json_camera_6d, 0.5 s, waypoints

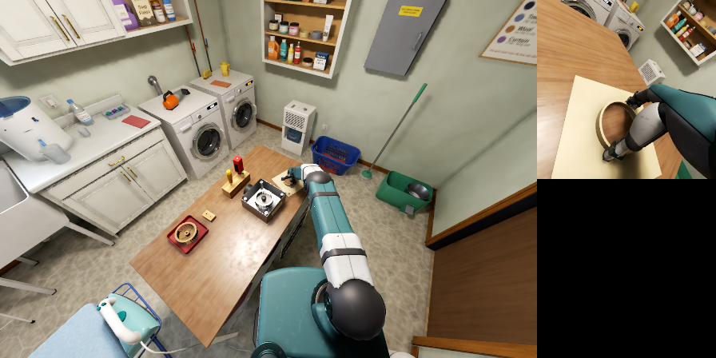R 147 7 1201, 0 62 78, -2 -78 62, 87, tips 15 -3 125, 24 99 126, 7 99 125. Base. Camera 955, 0 -63 -78
{"arm": {"position": [0.147, 0.007, 1.201], "rotation": [-1.000, 0.017, -0.015, -0.023, -0.781, 0.624], "gripper": 0.087, "thumb": [0.015, -0.003, 0.125], "index": [0.024, 0.099, 0.126], "middle": [0.007, 0.099, 0.125]}, "base": [0.000, 0.000, 0.000]}

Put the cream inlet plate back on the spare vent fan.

{"arm": {"position": [0.150, 0.007, 1.201], "rotation": [-1.000, 0.017, -0.014, -0.023, -0.779, 0.626], "gripper": 0.072, "thumb": [0.018, 0.034, 0.125], "index": [0.023, 0.078, 0.128], "middle": [0.006, 0.080, 0.124]}, "base": [0.000, 0.000, 0.000]}
